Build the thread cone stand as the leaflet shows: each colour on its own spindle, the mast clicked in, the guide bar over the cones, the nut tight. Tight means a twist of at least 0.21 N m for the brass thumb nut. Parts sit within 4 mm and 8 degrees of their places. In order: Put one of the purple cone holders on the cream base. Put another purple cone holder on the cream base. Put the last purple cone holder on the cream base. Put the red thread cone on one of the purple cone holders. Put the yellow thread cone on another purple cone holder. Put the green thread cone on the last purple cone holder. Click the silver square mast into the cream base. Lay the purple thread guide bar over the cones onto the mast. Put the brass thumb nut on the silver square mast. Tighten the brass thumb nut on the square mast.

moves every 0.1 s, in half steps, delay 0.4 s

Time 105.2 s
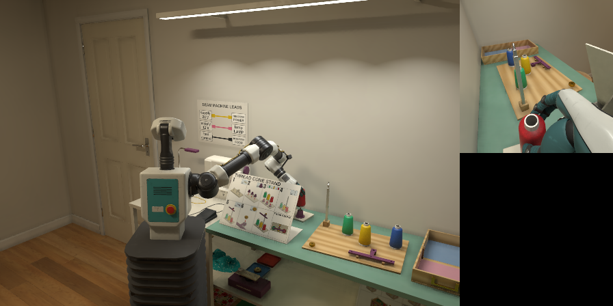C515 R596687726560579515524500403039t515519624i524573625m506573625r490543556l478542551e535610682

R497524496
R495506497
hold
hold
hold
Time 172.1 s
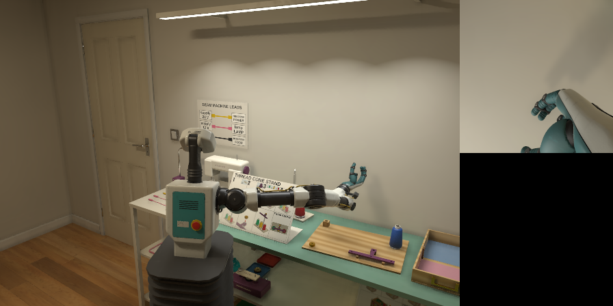C515 R664642697525414544582543538051t515514624i524579625m506579625r490540566l478539559e586646610

R536578436558508567500
R525598447563506572500e492564479
R508606469563502572500e489570484
R492606492560498568500e486576494
R480594510554496560500e485568500
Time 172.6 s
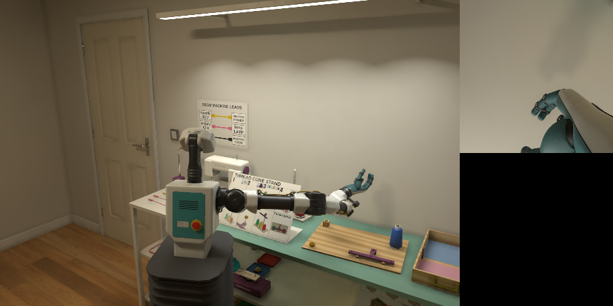C515 R674650685553418520569556546051t515514624i524579625m506579625r490540566l478539559e586654605

R476574519544496548500e487556506
R477550521532496535500
R485524512517498518500
hold
hold
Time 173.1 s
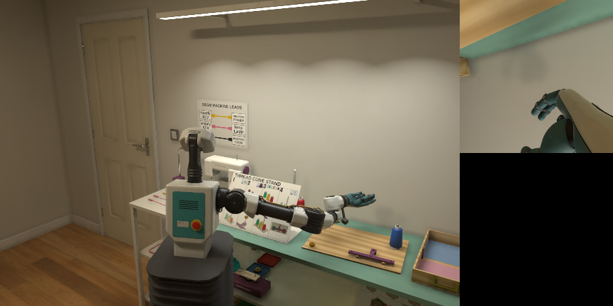C515 R678679678592464486533555577051t515514624i524579625m506579625r490540566l478539559e583671601

R498494494500500500500
hold
Rt500497500i500503500m500504500
R499508490504502507500t500485500i500515500m500516500
R505524482509506518500t500476499i500524499m500525500
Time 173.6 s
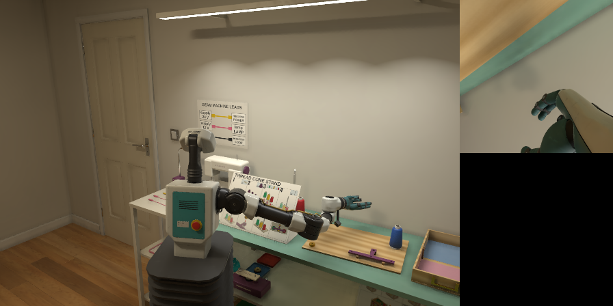C515 R675687682597482483523547585051t515514624i524579625m506579625r490540566l478539559e582677602

R510542475512510530500t500479499i500520499
R512554470516514535500
R509552473515512533500
R503538481512508528500m500501500
R498520486507506517500
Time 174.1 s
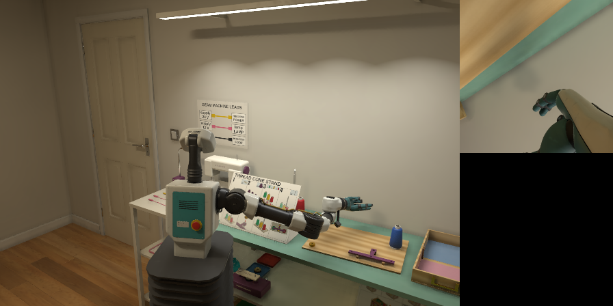C515 R676690680598489481522546586079t515500625i524594626m506594626r490540566l478539559e582675602

hold
hold
hold
hold
R497486497e497502503
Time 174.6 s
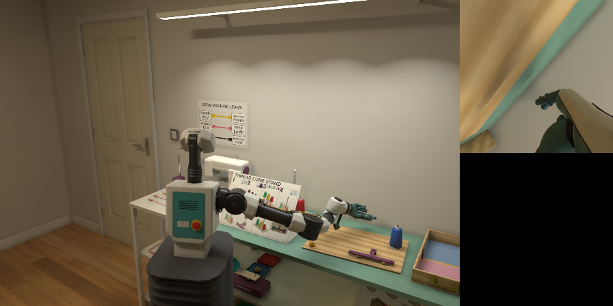C515 R679703675595516473519541589096t515489623i524605625m506605625r490540566l478539559e582677603

R497474497502500499500e495498504
R497462497e491494505
R495454495e489488507
R495448495e489482507
R495446497e490478509
R497454497e491482511
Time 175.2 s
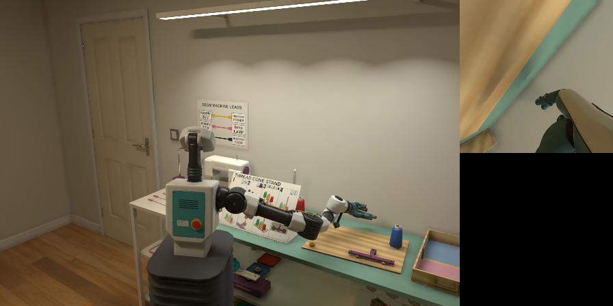C515 R679701675595516472519541589096t515489623i524605625m506605625r490540566l478539559e582677603

R497460497e489484511
R497460497e489480511
R496454499e489476511
R496456499e491476511
R497458497e492476510
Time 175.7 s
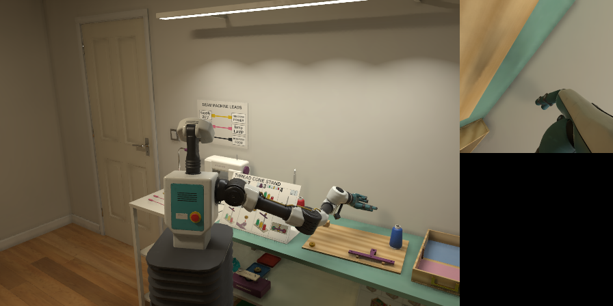C515 R679689674595517472519541589096t515489623i524605625m506605625r490540566l478539559e580671604

R497464497e491476511
R498456499e491470511
R496454499e492468510
R496456499e492468510
R496458499e492468510
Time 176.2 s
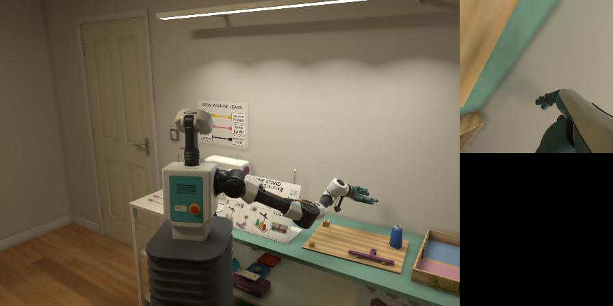C515 R679678674595516472519541589096t515489623i524605625m506605625r490540566l478539559e578664606

R498458499e492466510
R498456499e494464510
R498454499e494462508
R496454499e494462508
R496454499e496460507
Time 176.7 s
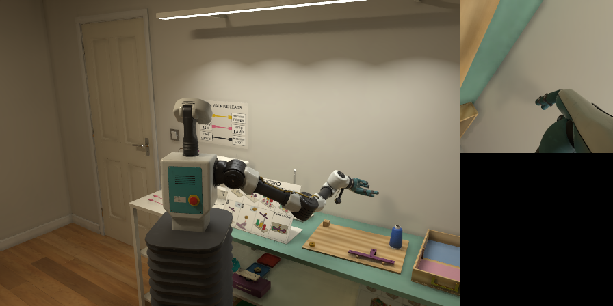C515 R678668674595516472519541589096t515489623i524605625m506605625r490540566l478539559e576656608

R496458499e494462508
R498456499e496460507
R498454499e496460507
R498458499e496460507
R496462499e496462507
